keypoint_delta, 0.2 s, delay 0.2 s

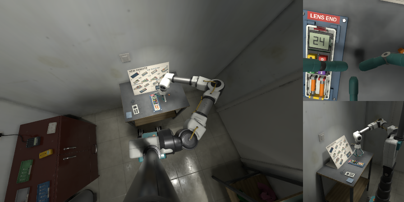R 104 1021 429, 0 100 0, 99 0 -11, 21, tips 0 -17 167, 15 8 167, -14 9 167. Base. Camera 1068, 0 93 36, 100 0 0

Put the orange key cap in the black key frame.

R580487542503501518499500481t500500500i500500500m500500500 B500500500
